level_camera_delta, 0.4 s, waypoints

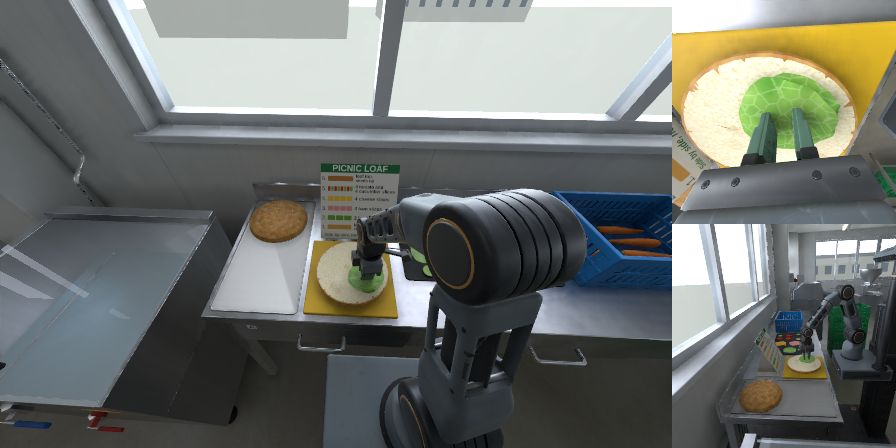R 92 592 373, 0 100 0, 9 0 -100, 22. Base. Camera 648, 0 72 70, 100 0 0

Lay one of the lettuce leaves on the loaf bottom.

R500506500500500500500
